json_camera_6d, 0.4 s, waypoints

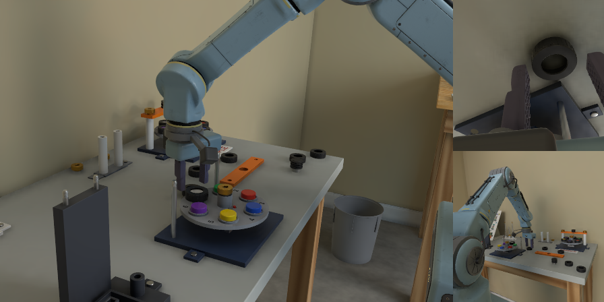R -81 59 864, -5 94 33, 71 -19 67, 47. Base. Camera 367, 5 -95 -32
{"arm": {"position": [-0.081, 0.059, 0.864], "rotation": [-0.699, -0.271, 0.662, 0.713, -0.194, 0.674], "gripper": 0.047}, "base": [0.000, 0.000, 0.000]}

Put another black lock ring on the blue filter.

{"arm": {"position": [-0.079, 0.071, 0.868], "rotation": [-0.699, -0.270, 0.662, 0.713, -0.195, 0.673], "gripper": 0.032}, "base": [0.000, 0.000, 0.000]}
